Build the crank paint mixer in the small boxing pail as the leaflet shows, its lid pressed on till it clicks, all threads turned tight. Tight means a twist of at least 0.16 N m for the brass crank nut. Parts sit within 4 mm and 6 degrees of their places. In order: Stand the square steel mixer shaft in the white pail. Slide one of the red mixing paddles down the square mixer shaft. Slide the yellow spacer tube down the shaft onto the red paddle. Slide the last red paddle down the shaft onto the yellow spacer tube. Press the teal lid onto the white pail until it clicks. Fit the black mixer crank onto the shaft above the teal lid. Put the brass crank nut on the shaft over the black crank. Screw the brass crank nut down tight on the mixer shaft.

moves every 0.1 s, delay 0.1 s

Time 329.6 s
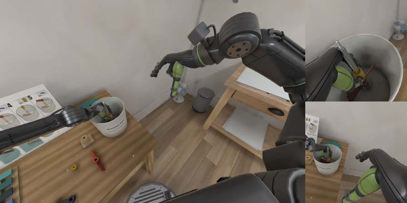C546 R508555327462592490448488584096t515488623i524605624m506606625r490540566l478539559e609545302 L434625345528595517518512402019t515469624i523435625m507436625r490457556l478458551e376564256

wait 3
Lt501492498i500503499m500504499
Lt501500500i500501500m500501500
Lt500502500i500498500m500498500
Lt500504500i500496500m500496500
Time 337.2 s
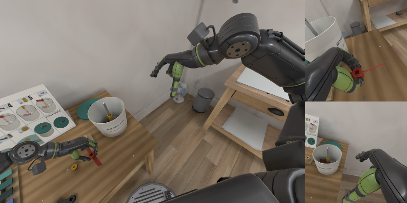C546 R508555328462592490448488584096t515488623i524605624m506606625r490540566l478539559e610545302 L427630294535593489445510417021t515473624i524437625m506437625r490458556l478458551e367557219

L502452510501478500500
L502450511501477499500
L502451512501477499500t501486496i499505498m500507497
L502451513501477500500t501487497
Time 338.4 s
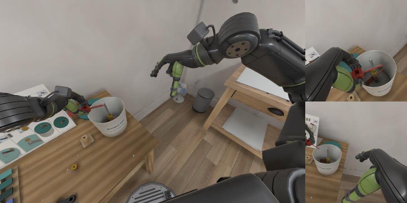C546 R508555328462592490448488584096t515488623i524605624m506606625r490540566l478539559e609545302 L429583324523593528545515412021t515473624i524437625m506437625r490457556l478458551e369542236

L506512544501478501500
L504514533500483501500t501484496e525501546
L503513521500488501500e518501530
L501509509501494500500
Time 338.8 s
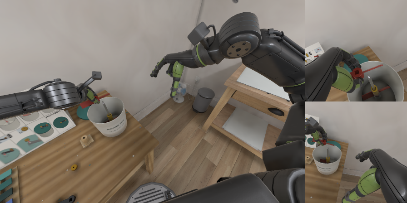C546 R508555327462592490448488584096t515488623i524605624m506606625r490540566l478539559e609545302 L431589342511593534569517430021t515473624i523437625m506437625r490457556l478458551e381540263

L499503501500498500500
hold
hold
hold
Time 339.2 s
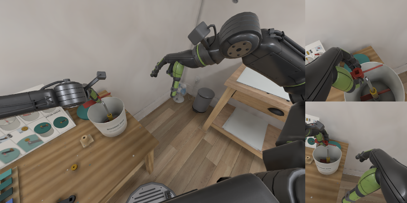C546 R508555327462592490448487584096t515488623i524605624m506606625r490540566l478539559e609545302 L431589343511593535570517431021t515473624i523437625m506437625r490457556l478458551e381540265

hold
hold
L499500499
hold
L499499499
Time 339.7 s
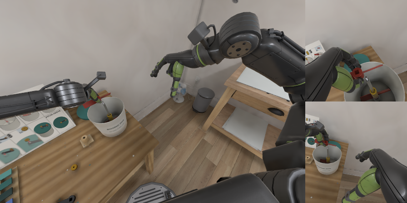C546 R508555327462592490448488584096t515488623i524605624m506606625r490540566l478539559e609545302 L430590343511593534570517431021t515473624i523437625m506437625r490457556l478458551e381541265

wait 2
L501499499
L503499500
L505499500
L506499500
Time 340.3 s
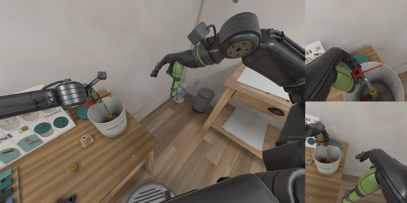C546 R508555327462592490448488584096t515488623i524605624m506606625r490540566l478539559e609545302 L431590344511593534570517431021t515473624i523437625m506437625r490457556l478458551e382541265

L506499501501499500500
L505499501
L505499501
L503501500
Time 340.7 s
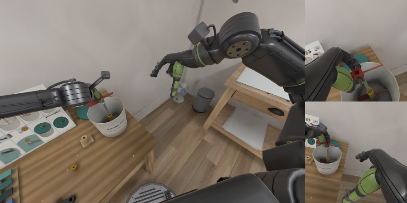C546 R508555327462592490448488584096t515488623i524605624m506606625r490540566l478539559e609545302 L434590345510593535571518432021t515473624i523437625m506437625r490457556l478458551e383541267

L502503499
L502504499
L501505499
L500505499
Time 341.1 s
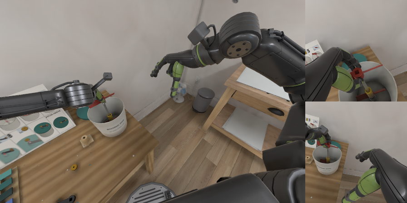C546 R508555327462592490448487584096t515488623i524605624m506606625r490540566l478539559e609545302 L435592345510593535571518432021t515473624i523437625m506437625r490457556l478458551e384542269

L500505499
L500505499
L500504498
L499504498
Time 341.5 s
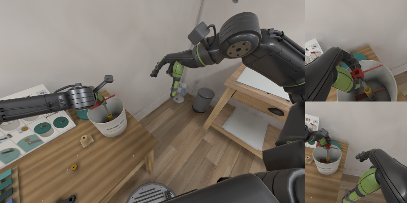C546 R508555327462592490448487584096t515488623i524605624m506606625r490540566l478539559e609545302 L435594345510593535571518432021t515473624i523437625m506437625r490457556l478458551e384543269

L499505499
L500505499e500501501
L500504499e502499502
hold
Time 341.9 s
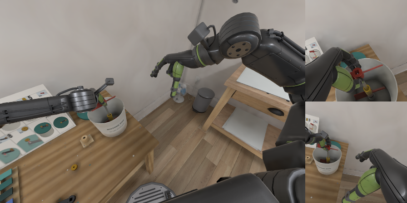C546 R508555327462592490448487584096t515488623i524605624m506606625r490540566l478539559e609546302 L435597345510593535571518432021t515473624i523437625m506437625r490457556l478458551e384544269

hold
hold
hold
hold
L500511498
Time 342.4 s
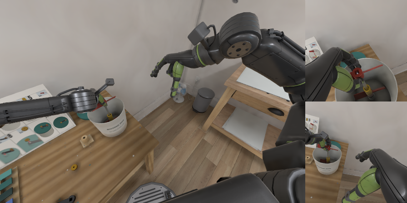C546 R508555327462592490448487584096t515488623i524605624m506606625r490540566l478539559e609545302 L435597345510593535571518432021t515473624i523437625m506437625r490457556l478458551e384544270

L500524498
L500533499
L499534499e502517504
L499530498e504515504
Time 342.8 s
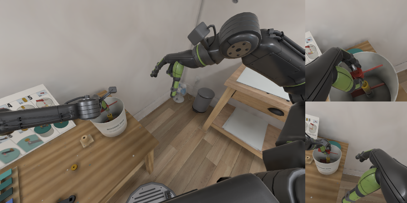C546 R508555327462592490448487584096t515488623i524605624m506606625r490540566l478539559e609545302 L435611345510593535571518432021t515473624i523437625m506437625r490457556l478458551e385551271

L500522499e503513503
L500516499e503509503
L500511499
L500506498
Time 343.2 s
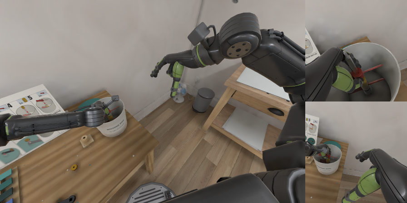C546 R508555327462592490448488584096t515488623i524605624m506606625r490540566l478539559e609545302 L435618345510593535571518432021t515473624i523437625m506437625r490457556l478458551e386555272

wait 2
Lt500488497i499504499m500506498
Lt500496499i500501500m500502499
Lt500501500i500499500m500499500
Lt500503500i500497500m500497500
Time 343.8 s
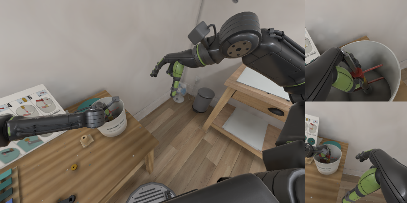C546 R508555327462592490448487584096t515488623i524605624m506606625r490540566l478539559e609545302 L435619345511593535571518432022t515473624i523436625m506436625r490457556l478458551e386555272

Lt500505500i500495500m500495500
Lt500507500i500492500m500491500r500502503l501502502
Lt500504500i500494500m500493500r500501503l501502505
Lm500496500r500502507l500501504
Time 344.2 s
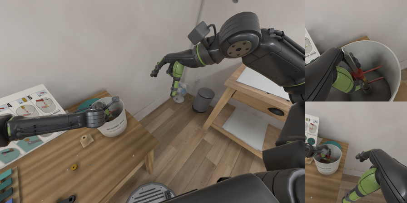C546 R508555327462592490448488584096t515488623i524605624m506606625r490540566l478539559e609545302 L435619345510593535571518432032t515478624i523431625m506431625r490457557l478459551e386555272

L500496499l500501503
L500483499r500500504
L499467499r500500502l500500502
L499455499r500500502l500500502e496476495
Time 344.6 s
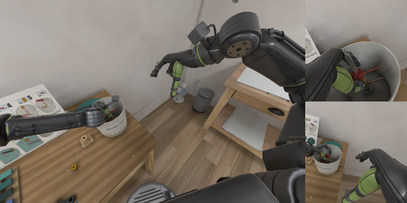C546 R508555327462592490448488584096t515488623i524605624m506606625r490540566l478539559e609545302 L435614345511593535571518432038t515480624i523427625m506427626r490459564l478461556e385552271

L500448499t500501500i500498500m500499500e497472495
L498445500500501499500l501500502e495471491
L493448503t500502500i500498500m500498500r500501501e496474490
L481460512500502499500
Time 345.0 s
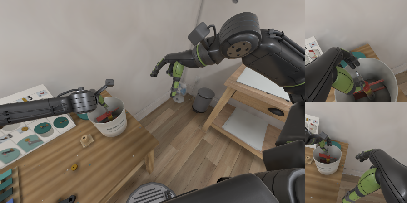C546 R508555327462592490448487584096t515488623i524605624m506606625r490540566l478539559e609546302 L434592345511593535571518431040t515480624i523426625m506426626r490459565l479461558e383540267

L467473520500502499500t500502500i500498500m500498500l500500501
L457485525
L454495528501501499500t500502500i500498500m500498500
L454499528501501499500e496504495
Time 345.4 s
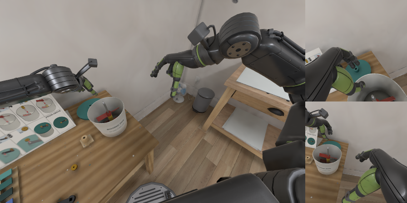C546 R508555327462592490448487584096t515488623i524605624m506606625r490540566l478539559e609545302 L419582355513593535569516430044t515482624i523424625m506424626r490460566l479461560e379540262

L454500528500501499500t500503500i500498500m500498500e498504498
L454500528501501499500e500504501
L455505527501501499500i500498500m500498500
L459516525501501500500
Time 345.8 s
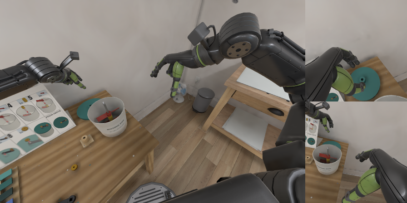C546 R508555327462592490448487584096t515488623i524605624m506606625r490540566l478539559e609545302 L402582366516593534568515428048t515485624i524422625m506422626r490460566l479461560e379541261

L466529521501502499500t501501500
L478541513i500499500
L489550506e504523507
L497554501500501500500t500501500e505522507
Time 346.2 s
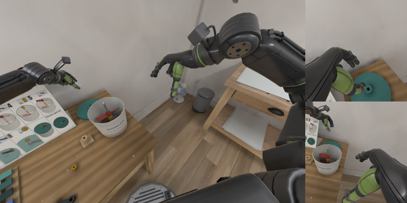C546 R508555327462592490448488584096t515488623i524605624m506606625r490540566l478539559e610545302 L387594375518592534567514427050t515486624i524421625m506421626r490460566l479461560e381548265

L501554499500502499500m500499500
L501553498
L501549499501501499500
L501539499
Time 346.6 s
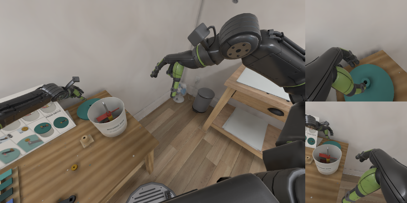C546 R508556327462592490448487584096t515488623i524605624m506606625r490540566l478539559e610545302 L386618376520592534565513425051t515486624i524420625m506420626r490460566l479461560e383559267

L501528498e507513506
L501513499500500500500e505505505
L500502499
hold
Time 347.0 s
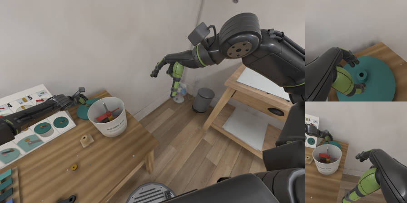C546 R508555327462592490448488584096t515488623i524605624m506606625r490540566l478539559e610545302 L386631376521592534565513425051t515486624i524420625m506420626r490460566l479461560e385565269

hold
hold
hold
L498509505
L496519510t500498500i500501500m500501500
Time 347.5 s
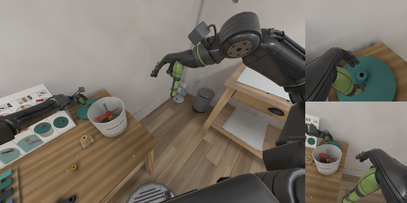C546 R508555327462592490448487584096t515488623i524605624m506606625r490540566l478539559e610545302 L386631377521592534565513425051t515486624i524420625m506420626r490460566l479461560e386566270

L497523509t500499500
L498521506
L499518502t500495500i500503500m500503499r500500499l500500499
L500514499t499500500i501500500m500501500r500499500l501500500
